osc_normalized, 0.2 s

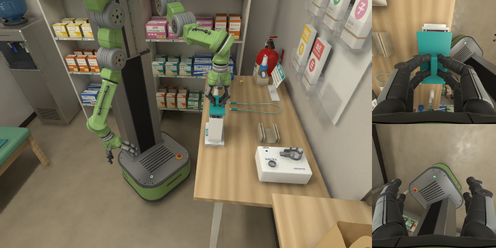R 161 -272 604, 17 23 -96, -58 -76 -29, 126, tips 18 -74 147, 18 74 147, -18 74 147, -18 -74 147. L 496 76 953, 0 0 -100, -76 -65 0, 8, tips 19 12 146, 18 -12 146, -18 -12 146, -18 12 146. Base. Camera 982 -546 1508, -56 50 -66, 69 73 -3

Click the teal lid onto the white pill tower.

[0.000, 0.000, 0.000, 0.000, 0.000, 0.000, -1.00, 0.000, 0.000, 0.000, 0.000, 0.000, 0.000, 0.000, 0.000, 0.000, 0.000, 0.000, 0.000, 0.001, -0.001, -0.007, 0.000, 0.000, 0.000, 1.00, 0.000, 0.000, 0.000, 0.000, 0.000, 0.000, 0.000, 0.000, 0.000, 0.000, 0.000, 0.000, 0.000, 0.000, 0.000]
